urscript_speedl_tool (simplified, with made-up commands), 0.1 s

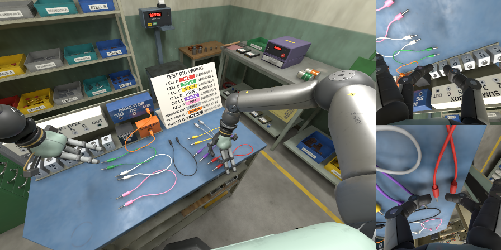R 136 644 382, -21 92 -33, 54 -17 -82, 25, tips 0 -22 128, 23 102 129, 0 20 130, -23 103 129. L -415 461 281, 0 98 21, -100 1 -2, 20, tips 0 19 144, 23 -103 129, 0 -18 146, -23 -102 129. Base. Camera 1515, 0 72 69, 100 0 0

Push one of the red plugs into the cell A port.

right: speedl(in_tool([0.024, -0.017, 0.052, 0.00, 0.00, 0.00]), a=5)
right: rq_move(205)
right: set_thumb([0.000, 0.000, 0.000])
right: set_index([0.000, 0.000, 0.000])
right: set_middle([0.000, 0.000, 0.000])
right: set_ring([0.000, 0.000, 0.000])
left: speedl(in_tool([0.000, 0.000, 0.000, 0.00, 0.00, 0.00]), a=5)
left: rq_move(215)
left: set_thumb([0.000, 0.000, 0.000])
left: set_index([0.000, 0.000, 0.000])
left: set_middle([0.000, 0.000, 0.000])
left: set_ring([0.000, 0.000, 0.000])
set_base([0.000, 0.000, 0.00])
